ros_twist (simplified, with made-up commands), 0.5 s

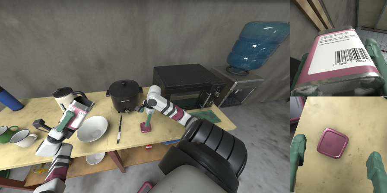R 383 -329 131, 15 23 -96, 90 -44 4, 100. L 506 -47 337, -12 -78 62, -70 51 51, 83. Camera 110 -60 659, 52 -53 -66, -71 -70 0

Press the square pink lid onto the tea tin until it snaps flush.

right_twist: {linear: {x: -0.027, y: -0.042, z: -0.136}, angular: {x: -0.10, y: 0.15, z: -0.30}}
right_gripper: {position: 0.100}
left_twist: {linear: {x: 0.000, y: 0.000, z: 0.000}, angular: {x: 0.00, y: 0.00, z: 0.00}}
left_gripper: {position: 0.074}
